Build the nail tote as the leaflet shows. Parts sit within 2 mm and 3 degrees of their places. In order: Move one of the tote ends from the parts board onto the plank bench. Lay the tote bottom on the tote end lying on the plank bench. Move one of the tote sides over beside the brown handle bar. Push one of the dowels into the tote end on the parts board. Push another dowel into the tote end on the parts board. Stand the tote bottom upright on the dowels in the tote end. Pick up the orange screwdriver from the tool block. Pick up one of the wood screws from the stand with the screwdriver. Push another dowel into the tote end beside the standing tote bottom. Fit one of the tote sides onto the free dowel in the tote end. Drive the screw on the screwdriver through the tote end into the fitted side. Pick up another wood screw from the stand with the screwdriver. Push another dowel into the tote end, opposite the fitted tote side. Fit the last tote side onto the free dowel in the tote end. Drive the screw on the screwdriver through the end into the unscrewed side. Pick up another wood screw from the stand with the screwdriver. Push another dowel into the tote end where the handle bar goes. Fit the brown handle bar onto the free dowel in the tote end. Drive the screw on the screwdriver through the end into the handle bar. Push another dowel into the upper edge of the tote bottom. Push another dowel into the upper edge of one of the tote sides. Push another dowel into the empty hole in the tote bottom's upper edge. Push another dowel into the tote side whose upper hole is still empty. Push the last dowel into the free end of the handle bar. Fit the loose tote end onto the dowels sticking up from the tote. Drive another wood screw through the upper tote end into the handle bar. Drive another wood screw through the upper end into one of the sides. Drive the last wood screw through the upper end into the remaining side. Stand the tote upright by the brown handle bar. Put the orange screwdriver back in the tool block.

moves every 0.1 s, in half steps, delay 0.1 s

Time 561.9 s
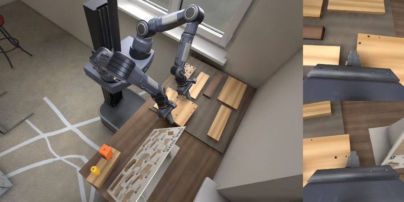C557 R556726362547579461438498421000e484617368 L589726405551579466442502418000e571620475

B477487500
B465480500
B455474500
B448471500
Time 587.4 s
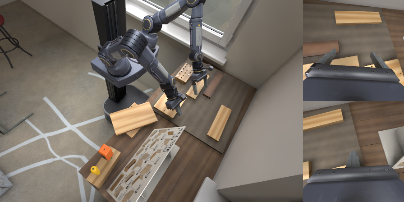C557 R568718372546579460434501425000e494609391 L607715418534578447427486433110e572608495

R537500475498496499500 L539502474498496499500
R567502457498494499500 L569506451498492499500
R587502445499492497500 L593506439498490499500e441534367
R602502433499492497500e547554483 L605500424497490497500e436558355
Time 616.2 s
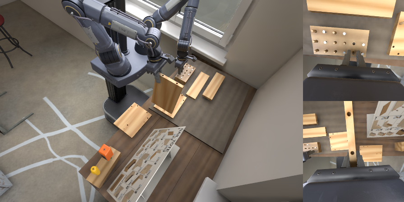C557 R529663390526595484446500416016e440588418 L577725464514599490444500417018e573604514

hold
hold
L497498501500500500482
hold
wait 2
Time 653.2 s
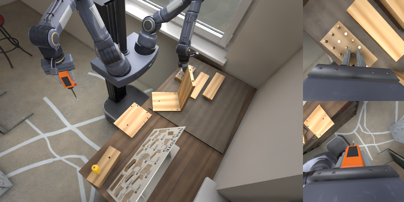C557 R420654374500600500408500461042e428590452 L588726466534594503510500401018e577608510

L499500502
hold
hold
hold
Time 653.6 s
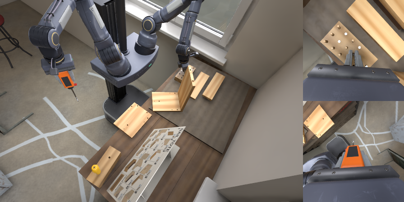C557 R420654374500600500408500461042e428590452 L588726466535594504510500401007e577608509

hold
hold
hold
hold
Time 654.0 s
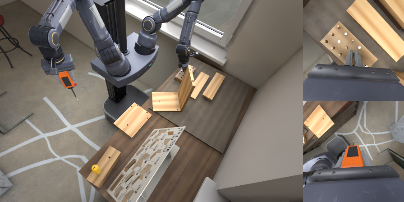C557 R420654374500600500408500461042e428590452 L588726466534594504510500401006e577608509

L499492502
L497480501
L494462500501500503500
L488446498502502505500
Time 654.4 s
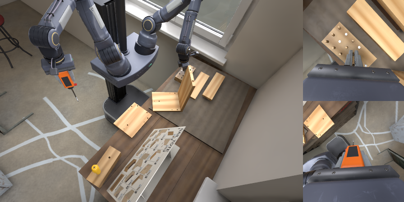C557 R420654374500600500408500461042e428590452 L588724466534594504510500401006e576607510

L461434490504508512500
L433432479505516521500
L408440466504520529500
L393454454501518537500e498498506
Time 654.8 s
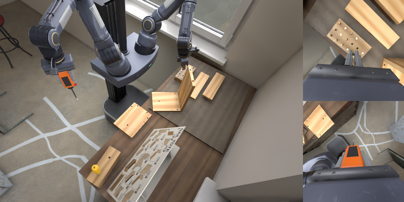C557 R420654374500600500408500461042e428590451 L579711463525597504503503400006e569600516

L389474437497512537500e518514479
L396492423494508534500
L412508410495502524500
L427518398499496515500
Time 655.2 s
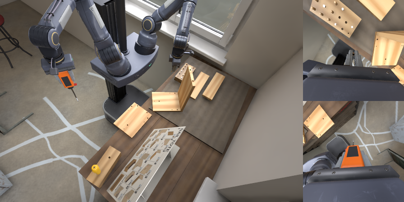C557 R420654374500600500408500461042e428589452 L557706449501600501494501400006e570602513

L447526389501492503500
L468528386503490492500e493546376
L493528386504490484500
L517528385504490478500
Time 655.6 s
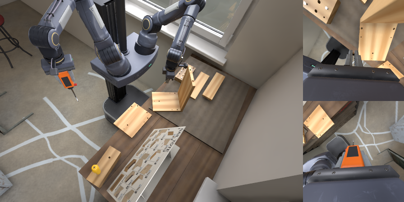C557 R420654373500600500408500461042e428590452 L547712426501600503499503400006e572610489

L541526385502490473500
L557524393498492470500
L574522399497492469500e465552423
L580520410495494468500e471554434
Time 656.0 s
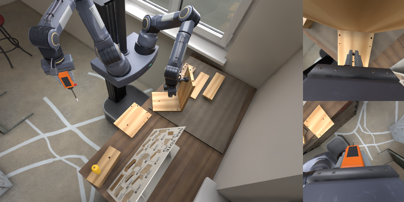C557 R420654373500600500408500461042e428590452 L556717403519598506506504400006e564620467

L571526430495494475500
L552532451494496481500
L530530477
L513522494
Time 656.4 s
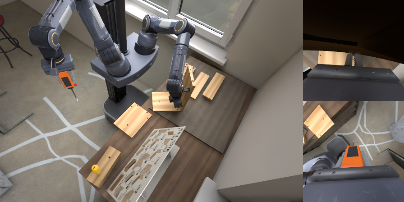C557 R420654373500600500408500461042e428590452 L568723389534594504511501401006e559630456

L505512504
hold
hold
hold
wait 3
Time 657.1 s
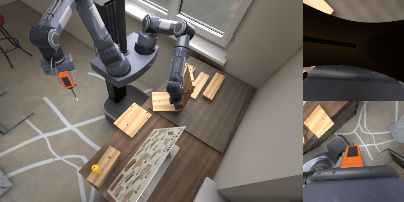C557 R420654373500600500408500461042e428590452 L569726389534594504511500401006e559632455

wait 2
L499502504
L499506504
L499508504
L499506502
L499506502
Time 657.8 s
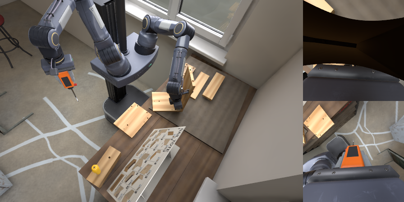C557 R420654373500600500408500461042e428590452 L569727389534594504511500401006e559633454

hold
hold
hold
L499506502
L499512502
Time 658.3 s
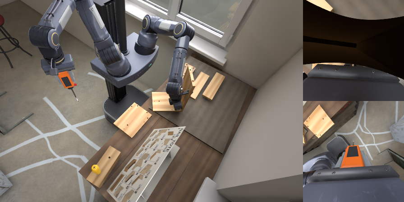C557 R420654373500600500408500461042e428590452 L569728389534594504511500401006e559633454

hold
L499504504500500500512
hold
hold
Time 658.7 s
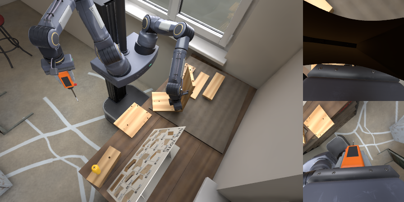C557 R420654373500600500408500461042e428590452 L569729389534594504511500401006e559634454

hold
hold
L499498502
L499496502
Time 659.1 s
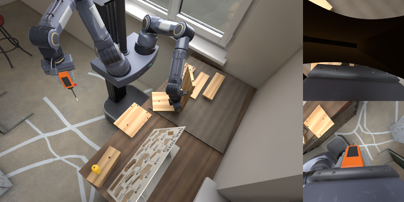C557 R420654373500600500408500461042e428590452 L569730389534594504511500401018e559634454

L499484502
L500474504
L503472510
L505480517
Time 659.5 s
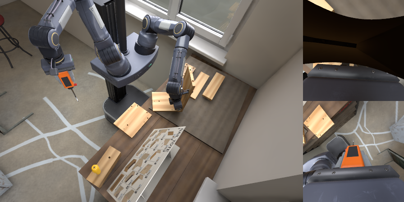C557 R420654373500600500408500461042e428590452 L569726389534594504511500401018e559633454

L503492520
L504504518
L504514512
L504520508
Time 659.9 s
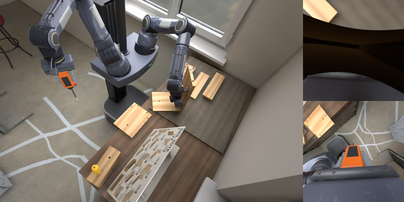C557 R420654373500600500408500461042e428590452 L570725392534594504511500401018e560630457

L502522505e508518495
L502528505
L502524505
hold
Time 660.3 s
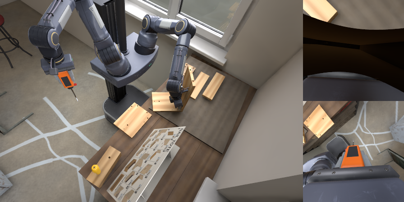C557 R420654374500600500408500461042e428589452 L570727392535594503511499401018e561631456

hold
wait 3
L500508504
L500496504
L499484504
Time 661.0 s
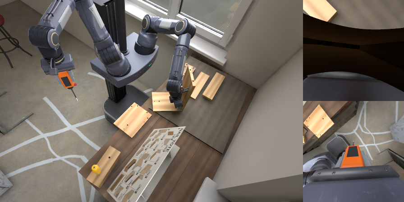C557 R420654374500600500408500461042e428590451 L570727392535594503511499401018e561631456

L495472502
L485446501498502506500
L474424501496504511500
L462402499490506520500
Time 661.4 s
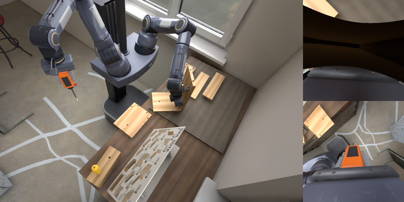C557 R420654373500600500408500461042e428590452 L569722392533594503510500401018e560628458

L453392493485508529500e521454553
L455382488478508530500e526456561
L464380482471506527500e524458562
L475378476464506523500e521460565
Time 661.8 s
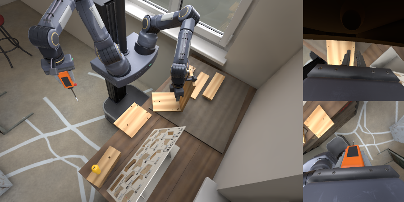C557 R420654373500600500408500461042e428590452 L560700390517598492506491401018e564618469

L487376472458506521500e523466570
L505374470449504522500
L520378469443502522500
L538390473439498520500
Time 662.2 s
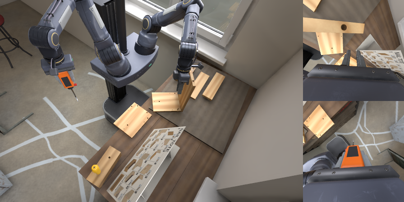C557 R420654373500600500408500461042e428590452 L557675384501593463506463407018e568610483

L553402477440494518500
L571420486440486518500e544512578
L587436496441480521500
L600464513449472524500
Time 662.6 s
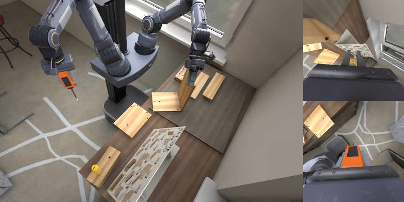C557 R420654373500600500408500461042e428590451 L568655379492569428517429431018e576609500

L605490526459464525500
L599524543478458526500
L592554557495454526500
L572576569512458524500
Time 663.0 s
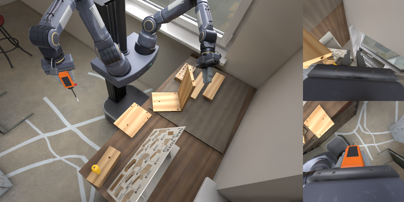C557 R421654374500600500408500461042e428590451 L589652384503545411543419461018e580611513

L554592578527462521540
L538600582535468520540
L526602584540474519540e477482492
L518606590544480520540e498498495
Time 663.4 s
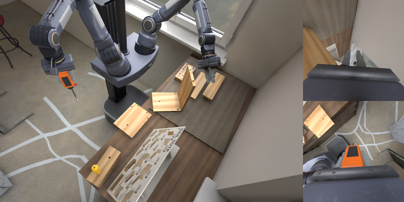C557 R420654374500600500408500461042e428590452 L601670398518559421565433464019e573604514

L513606590544486520540
L511606591542490524539
R499498502 L511602591539494527500
L513596590531498533500
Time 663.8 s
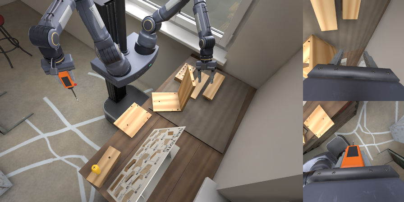C557 R420654374500600500408500461042e428589452 L604692416515582445578456456071e574605513

L518590590523502536500
L522582591513506541500
L526574586504508542500e565588560
L522566568496508535500
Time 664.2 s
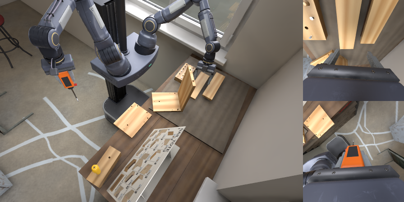C557 R420654373500600500408500461042e428589451 L608711435492591460585485449087e585616519

L515560546493506525500
L506548524495504513500
L501534509
L498516499
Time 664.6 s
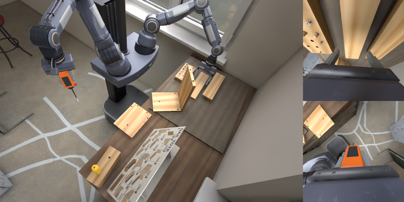C557 R421654374500600500408500461042e428589451 L611723445474587458584500446087e594631527

hold
L499498502500500500500
L499498502
hold
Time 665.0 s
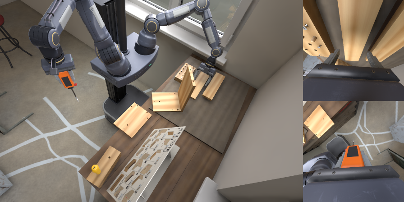C557 R421654374500600500408500461042e428589451 L612726445473587458584500446087e594633527

hold
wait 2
L498498499
hold
hold
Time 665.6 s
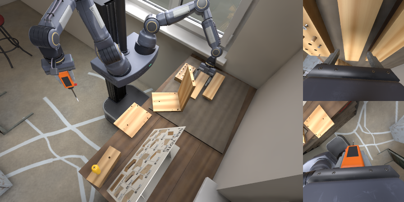C557 R421654374500600500408500461042e428589451 L612726445473587458584500446087e594633527

hold
L497510501
L497522501
L497530501
L499534502
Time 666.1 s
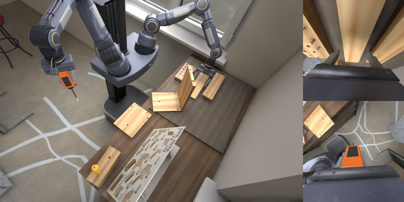C557 R421654374500600500408500461042e428589451 L611729445473587458584500446087e595634526

L499530502
L499524502
L499512502
hold
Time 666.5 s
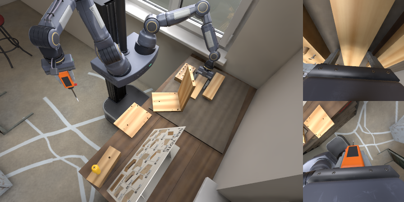C557 R421654374500600500408500461042e428589451 L611735445473587458584500446087e597638525

hold
L497498501500500500460
L497498501500500500460
L497498501500500500460
hold
L499498502500500500460
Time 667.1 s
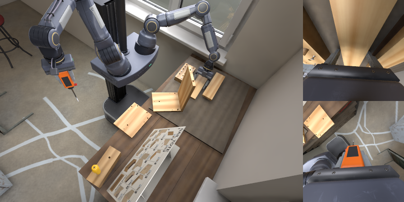C557 R421654374500600500408500461042e428589451 L611735445473587458584500446078e597638525

L499498502500500500490
L499498502500500500490
L499498502500500500490
hold
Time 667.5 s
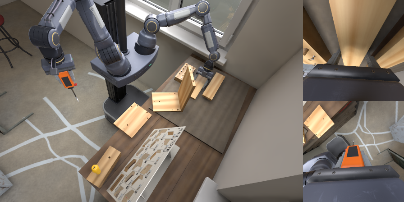C557 R421654374500600500408500461042e428589451 L611735445473587458584500446075e597638525

hold
hold
hold
hold
